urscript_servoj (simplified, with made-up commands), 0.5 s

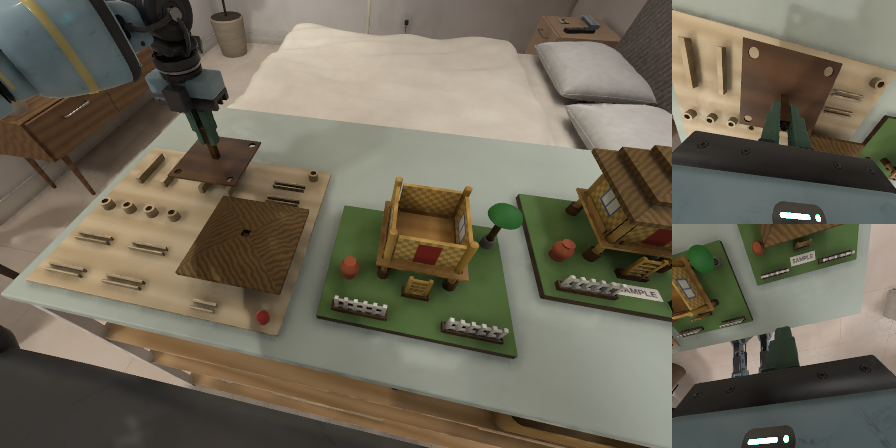R joints 14 130 27 111 129 -83 34, 421 -351 279, 0 -1 -100, -1 -100 1, 0. L joints 123 43 -91 68 -87 93 -155, 623 354 127, 1 0 -100, -1 -100 0, 11. Torso joints 385. Base. Head 11 51. Camera 197 15 461, 61 12 -78, 20 -98 0
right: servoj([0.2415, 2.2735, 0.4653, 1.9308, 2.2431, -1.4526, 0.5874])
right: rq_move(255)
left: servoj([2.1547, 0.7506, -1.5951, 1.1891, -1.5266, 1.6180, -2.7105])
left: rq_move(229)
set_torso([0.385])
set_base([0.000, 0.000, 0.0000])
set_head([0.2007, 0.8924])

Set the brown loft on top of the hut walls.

left: servoj([2.2018, 0.6709, -1.5543, 1.3577, -1.4928, 1.6832, -2.4572])
left: rq_move(255)
